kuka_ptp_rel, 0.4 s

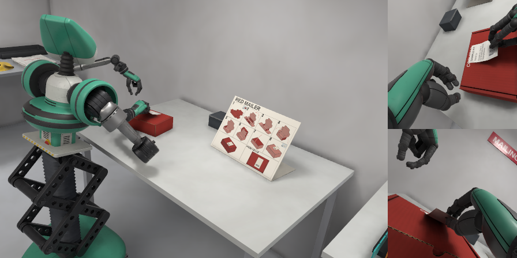R joints 40 33 -69 120 -48 -70 82, 525 -17 114, 81 6 -58, 58 3 82, 0, tips 15 41 124, 24 52 125, 6 53 125, -10 43 56, -22 41 51. L joints 82 49 -64 96 83 -67 -4, 574 142 171, 0 -1 -100, -69 73 -1, 12, tips 15 -33 124, 24 -60 125, 6 -60 125, -10 -40 66, -22 -39 60. Torso joints 219. Base. Camera -749 -1347 858, 72 55 -42, 63 -77 6

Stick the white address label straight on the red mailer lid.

R: PTP_REL {A1 -0.56, A2 0.39, A3 -0.14, A4 0.93, A5 -0.42, A6 -0.44, A7 -0.14}
R: SET_thumb({thumb_x -1.9, thumb_y 0.1, thumb_z 0.2})
L: PTP_REL {A1 -0.27, A2 -5.32, A3 -0.33, A4 -5.32, A5 2.28, A6 -0.34, A7 -8.36}
L: GRIP(12.2)
